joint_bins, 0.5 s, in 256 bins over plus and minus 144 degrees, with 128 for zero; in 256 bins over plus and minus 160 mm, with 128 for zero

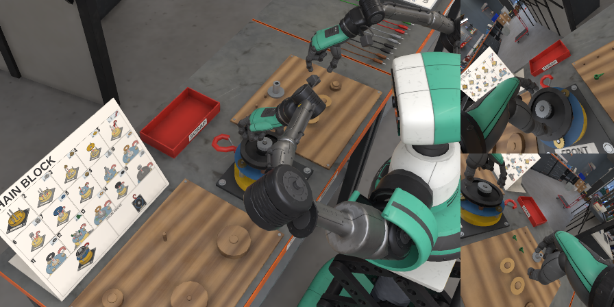R joints 112 81 -74 128 97 -75 19, 423 -224 1089, 1 0 -100, 86 50 1, 23, tips 15 20 124, 16 73 126, 6 43 75, -10 40 66, -21 39 60. L joints 147 36 -114 127 86 -76 96, 434 65 1049, 1 0 -100, -99 -15 -1, 87, tips 15 4 124, 24 -97 125, 6 -98 125, -10 -40 67, -21 -39 60. Torso joints 218. Base. Camera 23 837 2048, 35 -53 -77, -83 -56 0

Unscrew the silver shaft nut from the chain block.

128 128 128 128 128 128 128 61 128 128 128 128 128 128 128 128 128 128 128 128 128 128 128 119 142 132 125 141 146 67 123 128 117 128 128 140 128 128 139 128 128 128 128 128 128 128 128 128 128 128
